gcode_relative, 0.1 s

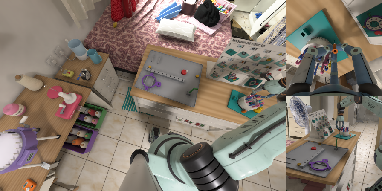R 483 -471 80, 1 0 -100, 25 -97 1, 11, tips 0 -12 146, 13 7 146, -13 7 146. Base. Camera 26 225 704, 35 10 -93, 26 -96 0

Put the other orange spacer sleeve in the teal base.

G91 G1 X0.0 Y0.2 Z-0.8 A0.0 B0.0 C0.0 S0.0
M100 (thumb) 0.0 -1.5 1.1
M100 (middle) 0.2 0.9 0.9
